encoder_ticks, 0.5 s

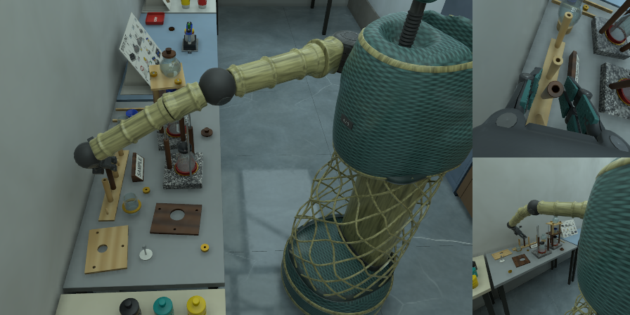R joints 95 -6 -28 40 -6 -71 114, 961 -405 880, -23 -57 -79, -93 37 0, 44. Torso joints 714. Base. Camera 993 786 1972, -32 -65 -69, -91 42 2
3127,1979,1726,2500,1976,1238,3347,44,714,0,0,2048

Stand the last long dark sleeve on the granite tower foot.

3127,1979,1726,2501,1976,1238,3347,4,714,0,0,2048
